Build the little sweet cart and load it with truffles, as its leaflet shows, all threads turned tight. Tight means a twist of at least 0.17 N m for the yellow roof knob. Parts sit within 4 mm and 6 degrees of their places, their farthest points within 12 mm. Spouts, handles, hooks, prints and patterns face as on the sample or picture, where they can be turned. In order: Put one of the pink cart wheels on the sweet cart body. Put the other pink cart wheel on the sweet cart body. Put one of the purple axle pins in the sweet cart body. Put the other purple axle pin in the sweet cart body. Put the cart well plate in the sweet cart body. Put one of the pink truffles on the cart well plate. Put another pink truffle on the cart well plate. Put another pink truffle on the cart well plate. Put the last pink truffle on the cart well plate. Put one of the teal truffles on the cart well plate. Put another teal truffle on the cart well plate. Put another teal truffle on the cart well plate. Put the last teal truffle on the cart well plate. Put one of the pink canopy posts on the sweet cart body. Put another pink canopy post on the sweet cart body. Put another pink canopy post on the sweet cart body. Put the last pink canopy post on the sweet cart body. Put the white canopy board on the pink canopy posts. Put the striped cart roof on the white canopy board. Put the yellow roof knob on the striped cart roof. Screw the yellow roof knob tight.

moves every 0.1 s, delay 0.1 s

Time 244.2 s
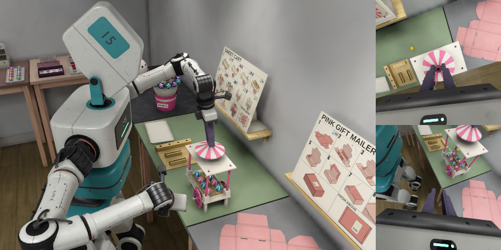C531 R487713467510576564599500485020e416660385 L524696535514599503520500402022e494638605

L500512500e501503502
L500511500e501504502
L500510500e501504501
L500508500
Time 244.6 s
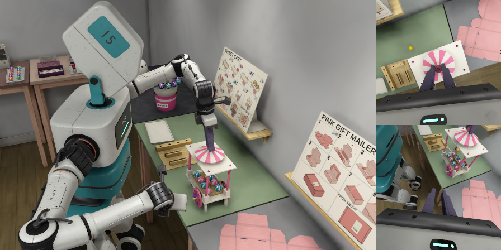C531 R487713467510576564599500485020e416660385 L524701535514599503520500402022e494640606

hold
L500501500
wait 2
L500504500
L500506500
L499506501
hold
L498506502
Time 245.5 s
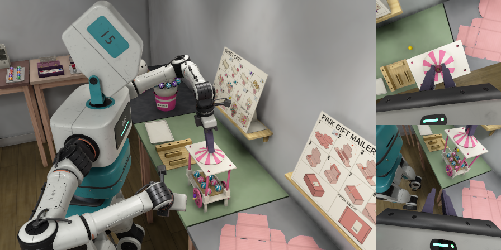C531 R487713467510576564599500485020e416660385 L524702535514599503520500402022e495641606

L497506502
L497506502
L497506502
L498506502
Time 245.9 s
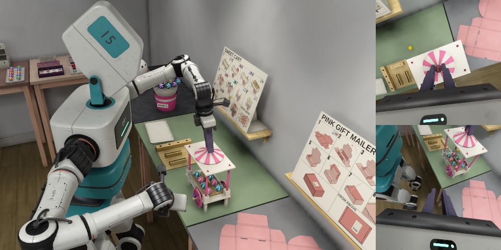C531 R487713467510576564599500485020e416660385 L523702536515599503519500402022e494641606

hold
hold
L499503501
L500501500
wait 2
R505500509501497500494 L500500500500500501516
